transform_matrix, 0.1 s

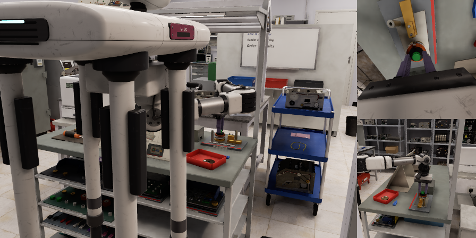R 811 -84 77, 0 -1 -100, -100 2 0, 31. Base. Camera -632 -476 514, 89 38 -25, 40 -92 1
matrix: -0.025 -1.000 -0.002 0.811 -1.000 0.025 -0.008 -0.084 0.008 0.001 -1.000 0.077; gripper: 0.031
base: 0.000 0.000 0.000

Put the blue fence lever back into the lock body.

matrix: -0.024 -1.000 -0.001 0.811 -1.000 0.024 -0.007 -0.084 0.007 0.001 -1.000 0.084
